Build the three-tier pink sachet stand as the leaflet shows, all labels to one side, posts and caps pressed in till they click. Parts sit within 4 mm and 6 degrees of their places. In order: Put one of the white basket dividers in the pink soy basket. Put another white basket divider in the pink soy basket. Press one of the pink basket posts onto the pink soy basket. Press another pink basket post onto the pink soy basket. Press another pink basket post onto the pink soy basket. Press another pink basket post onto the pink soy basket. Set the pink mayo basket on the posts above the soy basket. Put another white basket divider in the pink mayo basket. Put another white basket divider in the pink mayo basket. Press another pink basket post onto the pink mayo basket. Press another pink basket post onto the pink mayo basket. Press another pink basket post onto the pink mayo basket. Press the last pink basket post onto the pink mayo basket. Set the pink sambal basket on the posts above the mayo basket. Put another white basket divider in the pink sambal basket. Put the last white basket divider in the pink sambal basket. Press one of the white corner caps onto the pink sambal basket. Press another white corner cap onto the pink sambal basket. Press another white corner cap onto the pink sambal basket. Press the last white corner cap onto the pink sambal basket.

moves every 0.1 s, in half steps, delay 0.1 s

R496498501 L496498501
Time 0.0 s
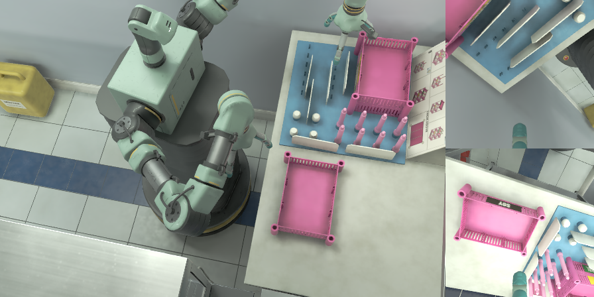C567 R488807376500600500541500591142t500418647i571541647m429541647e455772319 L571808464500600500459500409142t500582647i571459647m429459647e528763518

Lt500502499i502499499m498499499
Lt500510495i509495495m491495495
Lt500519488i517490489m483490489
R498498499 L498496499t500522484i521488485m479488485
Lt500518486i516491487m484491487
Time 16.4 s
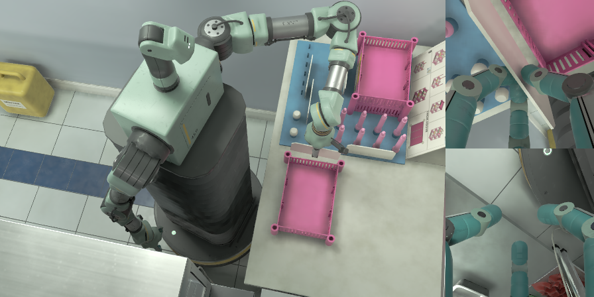C567 R388988350500600508600500498040t500472647i524514647m476514647e385860355 L547856389498600501475501403001t500510646i506496646m494496646e564780454

L468500351500496506500
L468504357
L470508365500496504500
L475512389
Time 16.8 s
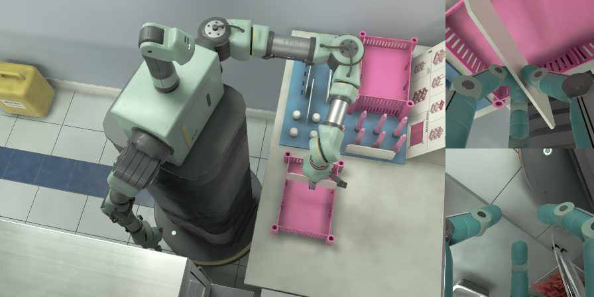C567 R388988350500600508600500498040t500472647i524514647m476514647e385860355 L542856366495600502477501403001t500510646i506496646m494496646e563782434

L482512416498498502500
L489508454498500502500
L496502482
hold
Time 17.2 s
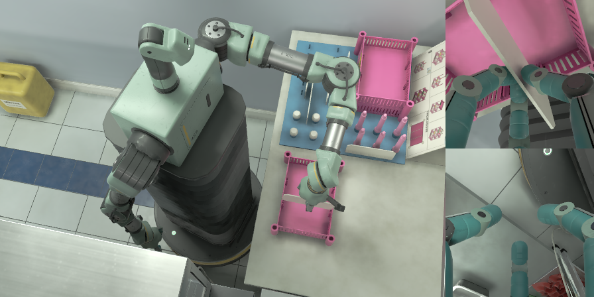C567 R388988350501600508600500498040t500472647i524514647m476514647e385860355 L539858352493600502478501402001t500510646i506496646m494496646e559785418

Lt500489495m510507494
hold
hold
hold
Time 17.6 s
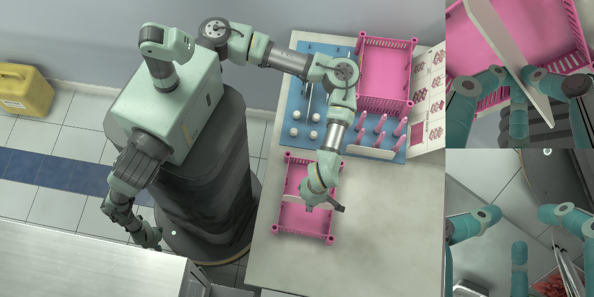C567 R388988350501600508600500498040t500472647i524514647m476514647e384860355 L539858352493600502478500402001t500509647i506495646m494495646e559785418

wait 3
L500500504
L498504506498500498500
L498508506496500498500
L498510506
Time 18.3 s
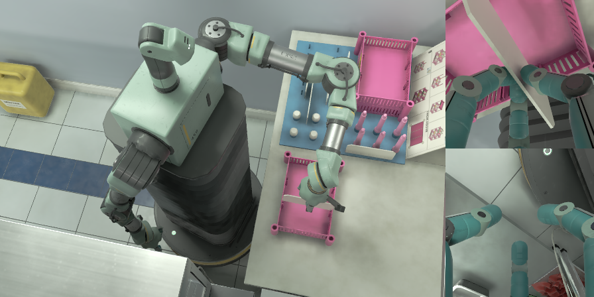C567 R388988350501600508600500498040t500472647i524514647m476514647e385860355 L539859352493600501478500402001t500509647i506495646m494495646e559785418

L498512504
L498512502
L500510500
L502508500
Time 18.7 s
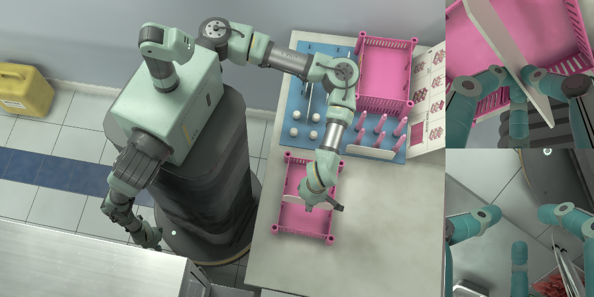C567 R388988350501600508600500498040t500472647i524514647m476514647e385860355 L539862353494600500478499402001t500509647i506495646m494495646e559787419

L504506502
L504506502
L504506502
L500508502500500498500
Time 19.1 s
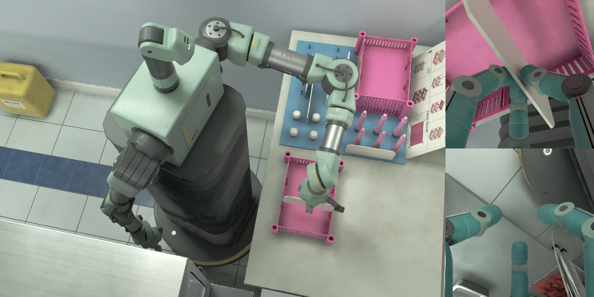C567 R388988350501600508600500498040t500472647i524514647m476514647e385860355 L540863352494600500478499402001t500509647i506495646m494495646e559788419

L498510502
L496512502498500496500
L496512502498500496500
L496510502498500494500
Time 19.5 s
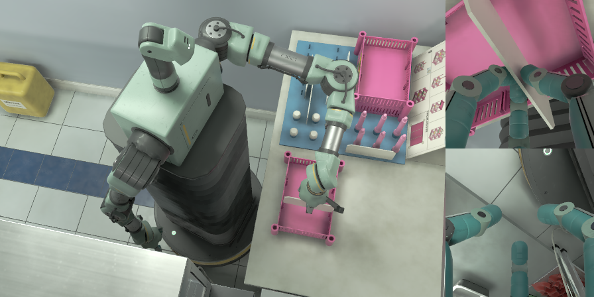C567 R388988350501600508600500498040t500472647i524514647m476514647e385860355 L540865352495600500478499402001t500509647i506495646m494495646e559790419

L496510504498500494500
L494510504498500494500t499489494i490508493m509508493
L494512504
L494512502500500496500t500490494i489508492m511508492
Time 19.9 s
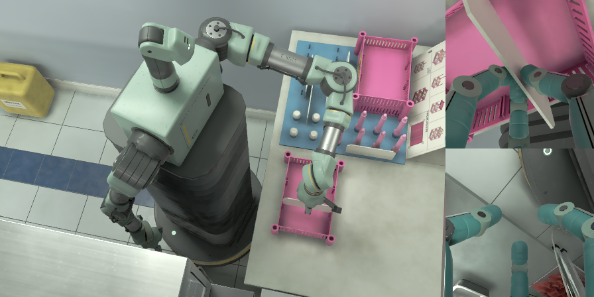C567 R388988350501600508600500498040t500472647i524514647m476514647e385860355 L539868352498600499478498402000t500509647i506495646m494495646e559791419

L494512502500500496500
L496512502
L498510502
L498510502
